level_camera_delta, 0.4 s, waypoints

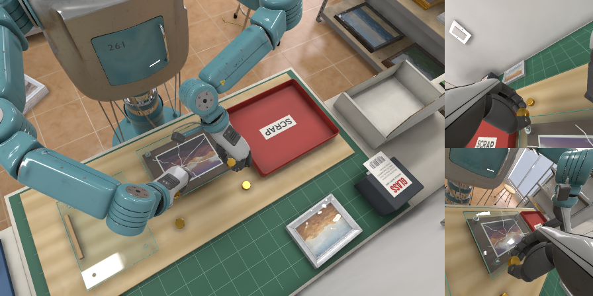R -76 675 211, -1 100 -1, 59 1 81, 17, tips 14 31 125, 25 62 126, 7 64 125. L 65 676 297, 1 100 0, -87 1 49, 16, tips 17 -32 124, 24 -62 126, 7 -63 125. Base. Camera 768, 6 89 45, 100 -6 0

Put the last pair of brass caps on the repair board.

R538501482500592499484t502517495i498490497m499493497 L501500459501582500485t502482494i498510497m499507497 B500500500
